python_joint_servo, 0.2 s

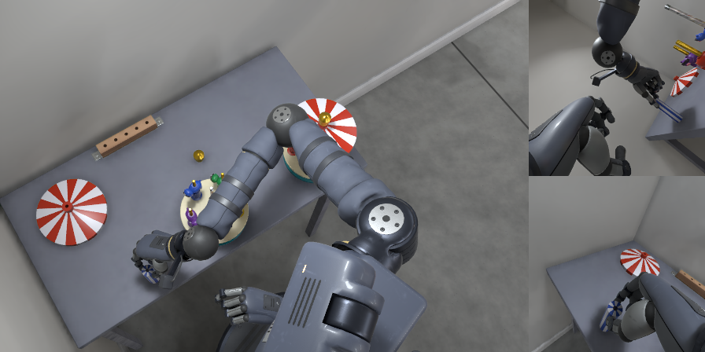R joints 71 20 -99 115 28 -67 102, 434 86 886, -7 33 -94, 98 21 0, 9, tips 15 31 124, 15 66 125, 7 44 67, -10 40 59, -21 40 54. L joints -21 -2 -75 112 -115 -105 57, 240 44 931, 51 61 -60, -63 -21 -75, 25, tips 16 -19 107, 17 -75 107, 6 -43 74, -10 -40 66, -21 -39 59. Torso joints 710. Base. Camera 104 154 2216, 19 -30 -94, -77 -63 4
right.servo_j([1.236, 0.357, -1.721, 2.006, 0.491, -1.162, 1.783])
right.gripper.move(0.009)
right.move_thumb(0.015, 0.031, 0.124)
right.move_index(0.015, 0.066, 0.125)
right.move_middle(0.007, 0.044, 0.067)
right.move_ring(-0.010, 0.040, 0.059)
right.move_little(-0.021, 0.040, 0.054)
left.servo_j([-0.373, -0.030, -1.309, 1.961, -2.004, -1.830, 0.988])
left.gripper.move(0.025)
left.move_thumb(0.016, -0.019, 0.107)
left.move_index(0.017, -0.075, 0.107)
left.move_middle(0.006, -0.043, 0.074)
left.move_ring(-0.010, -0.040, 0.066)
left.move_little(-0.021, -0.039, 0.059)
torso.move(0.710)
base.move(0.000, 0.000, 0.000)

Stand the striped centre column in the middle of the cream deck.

right.servo_j([1.289, 0.374, -1.706, 2.046, 0.550, -1.175, 1.775])
right.gripper.move(0.000)
right.move_thumb(0.017, 0.048, 0.119)
right.move_index(0.018, 0.050, 0.120)
right.move_middle(0.007, 0.044, 0.065)
right.move_ring(-0.010, 0.041, 0.057)
right.move_little(-0.021, 0.041, 0.053)
left.servo_j([-0.373, -0.029, -1.308, 1.959, -2.004, -1.831, 0.991])
left.move_thumb(0.016, -0.020, 0.107)
left.move_index(0.017, -0.074, 0.107)
left.move_middle(0.006, -0.044, 0.074)
